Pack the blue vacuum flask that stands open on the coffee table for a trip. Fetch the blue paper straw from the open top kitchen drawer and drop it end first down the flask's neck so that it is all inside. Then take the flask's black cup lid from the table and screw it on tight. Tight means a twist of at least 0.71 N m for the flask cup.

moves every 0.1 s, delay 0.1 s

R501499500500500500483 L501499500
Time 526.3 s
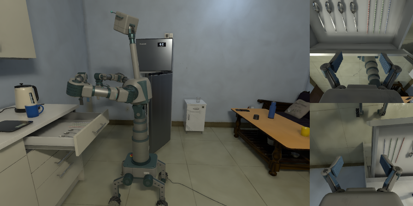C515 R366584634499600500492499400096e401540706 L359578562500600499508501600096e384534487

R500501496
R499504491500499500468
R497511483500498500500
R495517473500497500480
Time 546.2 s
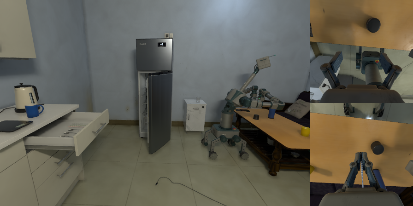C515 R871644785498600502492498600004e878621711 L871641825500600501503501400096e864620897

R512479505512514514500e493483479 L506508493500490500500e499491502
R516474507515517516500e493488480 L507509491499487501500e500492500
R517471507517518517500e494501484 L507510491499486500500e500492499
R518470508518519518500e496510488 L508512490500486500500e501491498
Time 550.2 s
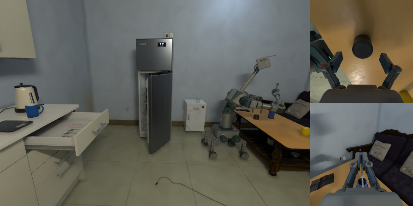C515 R939589811564500577577500436004e876628705 L884680812500600500595500469096e868625890

R515503524499500501500 L501509497
R512510520 L500510498
R506520511 L500510498
R502530505 L499510499
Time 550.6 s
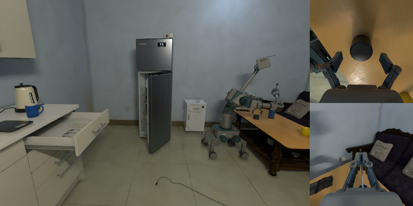C515 R945591821564501577577500436004e879627715 L885684811500600500595500469096e869628889

R500538501 L499510499
R498543500e493531497 L499510500
R498547499e491532497 L499510499
R498549499e489534498 L500510499
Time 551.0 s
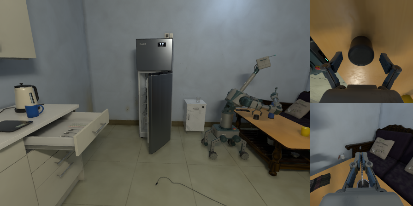C515 R946608823564501577577500436004e877639715 L885690810500600500595500469096e868631889

R498548499e489533500 L499510499
R498544499e488533503 L499509500
R499533500e488528506 L499506500
R498520500e492518505 L499503500
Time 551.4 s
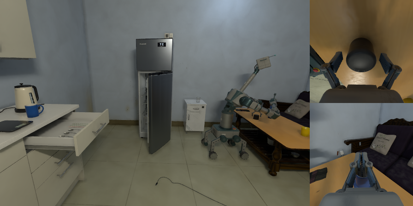C515 R946629822564501577577500436004e872654715 L885695810500600500595500469096e868634889

R498508500e496507502
Re499502501
hold
R499499499500500500540 L500499500500500500460
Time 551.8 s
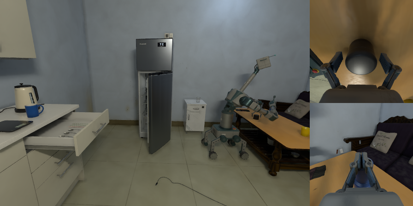C515 R946635822564500577577500436004e869659716 L885696810500600500595500469096e868634889

R499499499500500500540 L500498499500500500460
R499499500500500500540 L499498499500500500460
R499498500500500500540 L499498500500500500460
R499498500500500500540 L499499500500500500490
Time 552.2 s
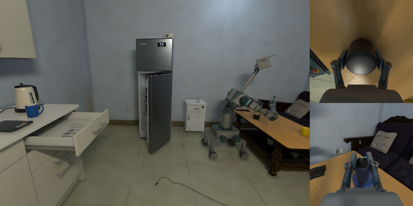C515 R946635822564501577577500436037e869659716 L885696810500600500595500469072e868634889

R499498499500500500539 L499499500500500500490
L499499499500500500490
hold
R498499500 L499498500
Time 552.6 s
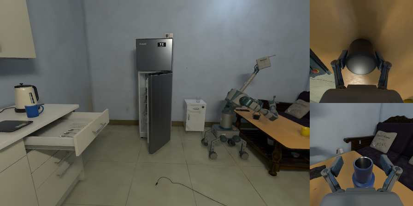C515 R946635822564501577577500436096e869659716 L885696810500600499595500469071e868634889

R498502499 L499493500
R497507498e495509501 L500486500
R495515495e490517501 L502475500500499499500
R493522494e487522501 L505465501501498500500
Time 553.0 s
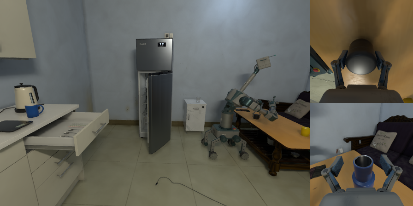C515 R946637822564501577577500436096e868661716 L885693810499600499595500469071e868633889

R494526494e484524502 L510458502501497500500
R495527496e484523505 L514455502500495500500
R496528498e487517503 L516453503500494500500
R498529498e489514503 L517453504501494500500
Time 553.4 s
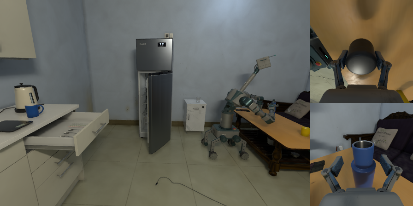C515 R944648820564501577577500436096e862671717 L889677811500600499597500474071e869624889

R499530499e489513504 L518453504501494500500
R498530500500499500500e491511503 L518452503500494500500
R498528499e492509503 L517453503500494500500e502475493
R498528499e494507502 L517453504500494500500e500466493
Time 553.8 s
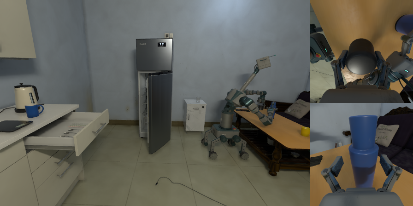C515 R944662819564501577577500436096e856677718 L897656813500600499599500483071e870614888

R498527500e497503501 L516454503500495500500e497461492
R499525499e499500500 L515457503501495500500e497464491
R499518499e501499500 L511468502501496499500e498477492
R498512500e502498500 L507479501500497499500e499486494
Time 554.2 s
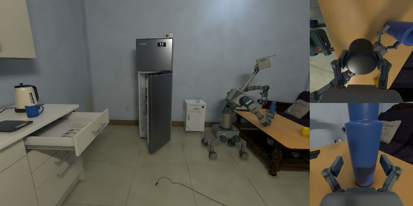C515 R944675819564500577577500436096e854680719 L905637815499600500600501492071e869598885

R498505500e502498500 L503490500e500493496
Re503497500 L500495500
hold
R499498500
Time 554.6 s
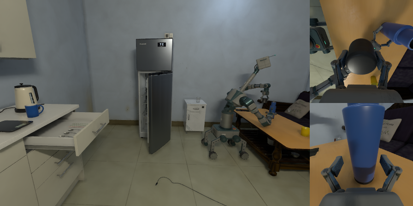C515 R944678819564500577577500436096e853680718 L907632815500600500600500494071e868593884

R500498500 L500498500500499500500
R503498501 L505495502500496500500
R506498503 L513493505500492500500
R510498507 L524491509501485500500e501493492
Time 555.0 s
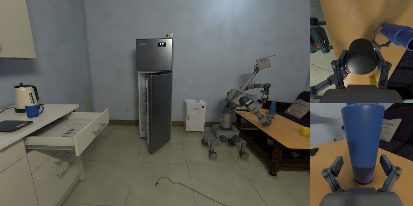C515 R944678819564501577577500436096e854679719 L908631816500600500600500497071e868593884

R513497510501501499500 L533490513501478500500e501487487
R510497509 L541492517500473500500e505491484
R506498507500500500460 L546495519500471499500
R503498504500500500460 L545499519501473499500
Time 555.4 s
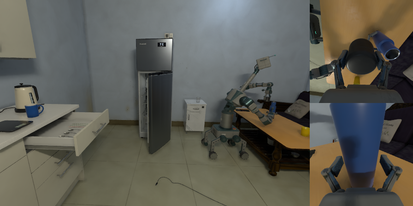C515 R949678823564499577577500436096e858676723 L922628822498600500596502527071e868589880

R499498501500500500460 L540502517501475499500
R498498500500500500460 L530502512501481498500
R499498499500500500490 L518500507501488498500
R498498499500500500490 L507499503
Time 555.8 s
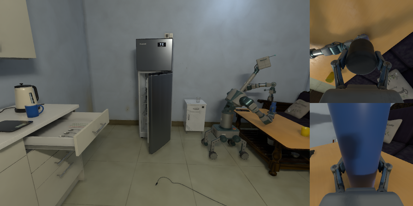C515 R950678824564500577577500436072e859675724 L939628829499600500580501559071e872590871

R498498499500500500490 L501499501
L499499500500500500500
hold
hold
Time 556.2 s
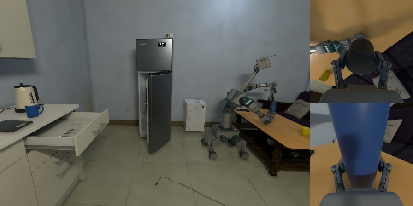C515 R950678824564499577577500436072e860675724 L942629831500600500578500563071e873591870

hold
hold
L498498499
L498498498
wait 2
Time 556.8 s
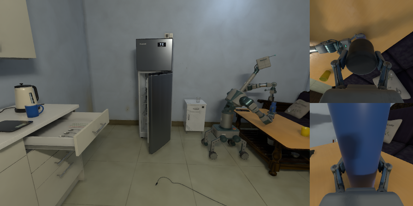C515 R950678824564500577577500436072e860675724 L941629830500600500578500563071e873591869

L498498499
hold
L499498498
L505497490
L512497480
L514499477
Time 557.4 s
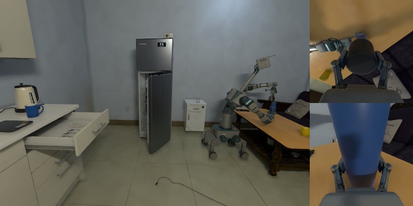C515 R950678824564500577577500436072e860674724 L943628827499600500578501563071e873591867

L512501480
L506503488
L500505496
L498505500
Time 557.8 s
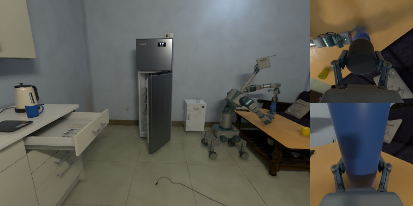C515 R950678824564499577577500436072e860675724 L948629821499600500578500563071e876592853

L498504500
L498503499
L497502500
L497502500
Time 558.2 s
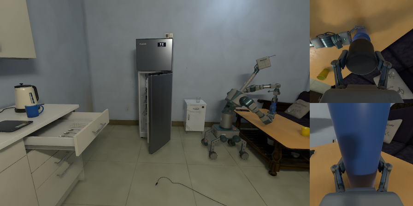C515 R950678824564499577577500436072e860675724 L948632821500600500578500563071e876593854

L498502500
L498501500
hold
hold
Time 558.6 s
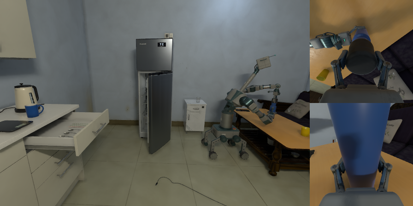C515 R950678824564499577577500436072e860675724 L948633821500600500578500563071e876594855

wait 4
L497498500
hold
hold
hold
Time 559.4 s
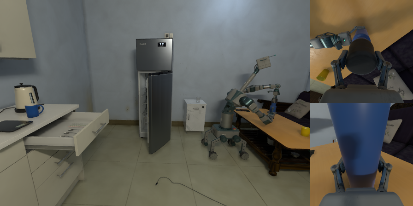C515 R950678824564499577577500436072e860675724 L948633821500600500578500563071e876594855

L498504499
L498512500
L498519500
L498522500
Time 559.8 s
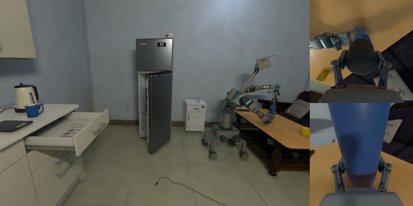C515 R950678824564499577577500436072e860674724 L948636821500600500578500563071e877595856

L498519500
L498514500
L498510500500511499500
L497506500500532500500
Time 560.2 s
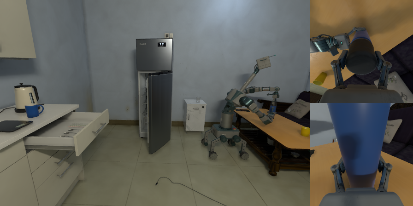C515 R950678824564500577577500436072e860675724 L948644821500600500578500563071e877600859

R499497500 L499504500500547500500
L499503500500552500500
L499502500500552500500
L498501500499552500500
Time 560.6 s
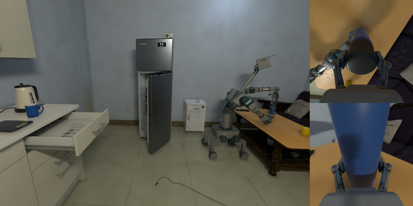C515 R950678824564499577577500436072e859675724 L948644821500600500600500508071e878601860

L498500500499552499500
L498500500499553499500
L498500500499552499500
L498500500499552499500
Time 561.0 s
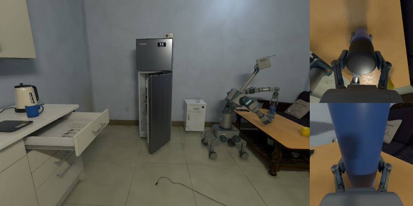C515 R950678824564500577577499436072e859675724 L948645821500600500577500436071e878603860

L498500500499553499500
L498500499499553499500
L498500499499553499500
L498500499499553499500
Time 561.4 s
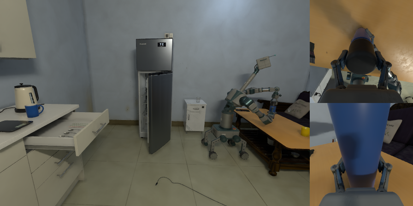C515 R950678824564500577577499436072e859675724 L948645821500600501509501400071e878604860

L498499500499552499500
L498500500499553500500
L498500500499552500500
L498500500499551499500
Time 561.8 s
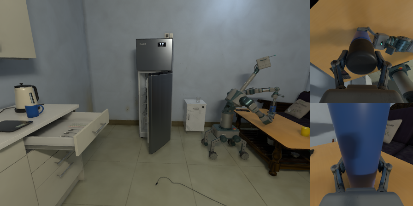C515 R950678824564500577577499436072e859675724 L948645821500600501436501424071e878606859

L498500500499552500500
L498500500499552500500
L498500500500552499500
L498500500500552499500
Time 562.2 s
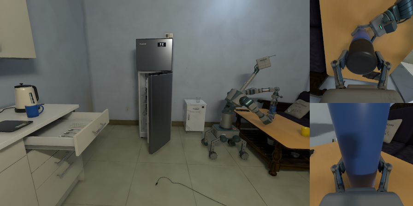C515 R950678824564500577577499436072e859675724 L948645821500600500400500491071e879607859

L498500500500552500500
L498500500500552500500
L498501500500551499500
L498500501499551499500
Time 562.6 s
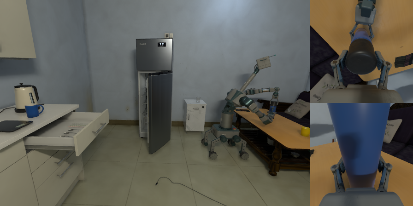C515 R950678824564500577577499436072e859675724 L948645821500600500423500564071e879607859

L499500501499552500500
L499500500500552499500
L498500500500552499500
L498500500499547499500
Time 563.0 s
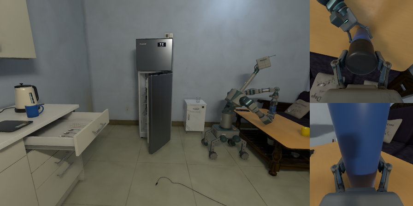C515 R950678824564500577577500436072e859675724 L948645821500600500490500599071e879608859

L498500500499528499500
L498500500500509500500
hold
hold
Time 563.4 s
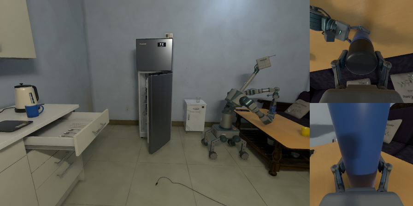C515 R950678824564500577577499436072e859675724 L948645821500600500534500594071e879609859

L498498500500500500500
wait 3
L498498500500500500514
hold
hold
